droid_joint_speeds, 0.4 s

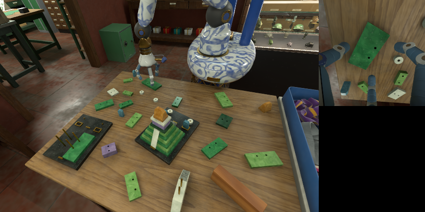R joints 49 32 -11 129 16 21 -50, 242 -295 855, 0 1 -100, 92 -39 -1, 92, tips 0 -54 147, 47 27 147, -47 27 147. Torso joints 571. Base. Camera 875 49 1318, -65 -31 -69, -37 93 -7

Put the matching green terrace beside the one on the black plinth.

[0.11, 0.18, 0.09, -0.05, 0.03, -0.14, -0.08, 0.35, 0.000, 0.000, 0.000, 0.000, 0.000, 0.000, 0.000, 0.000, 0.000, 0.000, 0.000, 0.000, 0.000]
